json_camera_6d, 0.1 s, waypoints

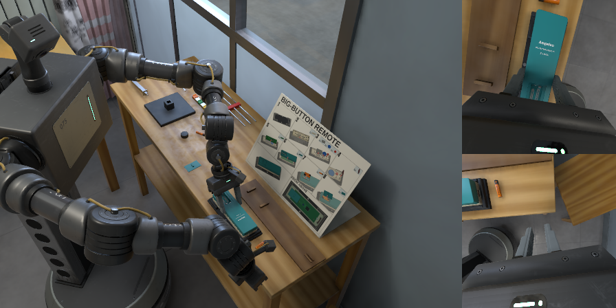R 62 344 1132, 26 50 83, 66 54 -53, 23. L -1 171 1359, 20 87 46, -83 39 -39, 55. Base. Camera 1133, 0 -70 -71
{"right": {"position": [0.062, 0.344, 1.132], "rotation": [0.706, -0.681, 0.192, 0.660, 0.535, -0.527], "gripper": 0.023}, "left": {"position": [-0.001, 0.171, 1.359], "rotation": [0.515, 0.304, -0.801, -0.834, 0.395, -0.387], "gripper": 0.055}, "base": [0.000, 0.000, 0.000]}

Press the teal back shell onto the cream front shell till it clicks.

{"right": {"position": [0.062, 0.345, 1.132], "rotation": [0.706, -0.682, 0.192, 0.660, 0.535, -0.527], "gripper": 0.023}, "left": {"position": [0.000, 0.172, 1.361], "rotation": [0.505, 0.305, -0.808, -0.841, 0.385, -0.380], "gripper": 0.070}, "base": [0.000, 0.000, 0.000]}
